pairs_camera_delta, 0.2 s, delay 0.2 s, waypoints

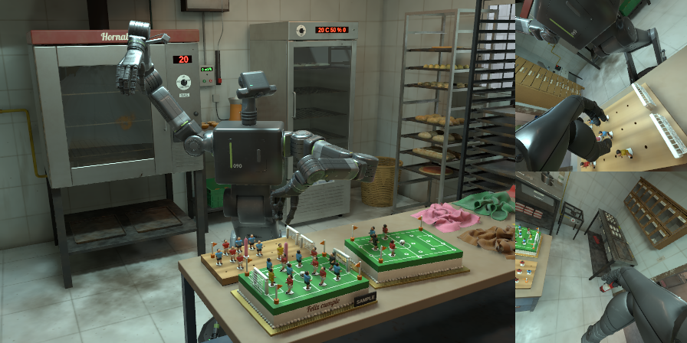R -415 -280 1667, 1 96 27, -12 27 -96, 96, tips 15 -12 123, 21 106 124, 4 106 125, -13 107 122, -28 104 102. L 89 162 1670, -16 98 14, 60 20 -77, 31, tips 14 -24 124, 24 -70 125, 6 -70 125, -10 -40 66, -22 -38 60. Base. Camera 756, -1 -96 -26

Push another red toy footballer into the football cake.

R: position x=+0 y=+0 z=+0 rotation rx=+0.0 ry=+0.0 rz=-0.2 | L: position x=-114 y=+24 z=+4 rotation rx=-1.3 ry=+2.9 rz=+2.9 thumb thumb_x=+0 thumb_y=-1 thumb_z=+0 index index_x=+0 index_y=+0 index_z=+0 middle middle_x=+0 middle_y=+0 middle_z=+0 ring ring_x=+0 ring_y=+0 ring_z=+0 little little_x=+0 little_y=+0 little_z=+0 | base forward=+0 left=+0 turn_left=+0.0
